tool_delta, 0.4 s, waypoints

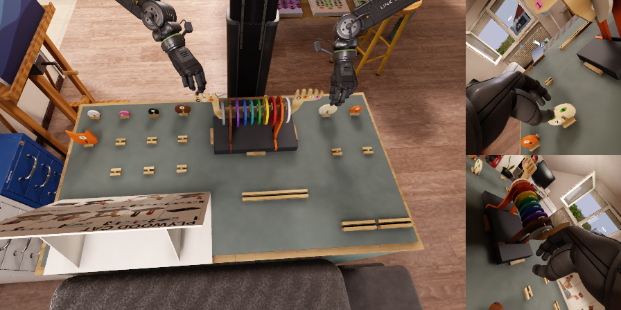R -98 554 502, 6 96 -27, 67 -24 -71, 15, tips 12 26 104, 20 53 105, 5 53 105, -8 34 56, -18 33 50. L 327 622 524, 1 98 -18, -6 19 98, 16, tips 13 -25 105, 20 -53 106, 5 -53 106, -8 -34 55, -19 -34 49. Base. Camera 710, 1 89 46, 100 -1 0

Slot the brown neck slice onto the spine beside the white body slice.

R489450542515501553499t500500500i500500500m500500500r500500500l500500500 L500500500500500500501t500499500m500500500r500500500l500500500 B500500500
